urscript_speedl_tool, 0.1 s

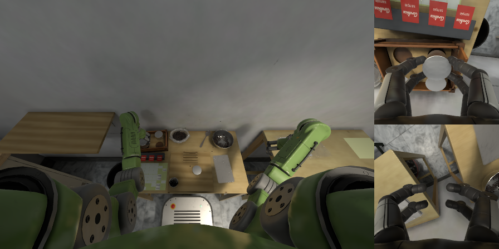R 492 666 263, 0 100 0, -90 0 43, 34, tips 18 -25 131, 18 25 131, -18 25 130, -18 -25 130. L -304 774 395, 0 100 -1, -100 0 -9, 41, tips 19 29 146, 18 -28 145, -18 -28 146, -18 29 146. Base. Head 0 55. Camera 855, 0 82 57, 100 0 0

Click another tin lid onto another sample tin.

speedl(in_tool([0.000, 0.000, 0.000, 0.00, 0.00, 0.00]), a=5) # right
rq_move(186) # right
set_thumb([0.000, 0.000, 0.000]) # right
set_index([0.000, 0.000, 0.000]) # right
set_middle([0.000, 0.000, 0.000]) # right
set_ring([0.000, 0.000, 0.000]) # right
speedl(in_tool([-0.001, 0.001, 0.052, 0.00, 0.00, 0.00]), a=5) # left
rq_move(203) # left
set_thumb([0.000, 0.000, 0.000]) # left
set_index([0.000, 0.000, 0.000]) # left
set_middle([0.000, 0.000, 0.000]) # left
set_ring([0.000, 0.000, 0.000]) # left
set_base([0.000, 0.000, 0.00])
set_head([0.00, 0.00])
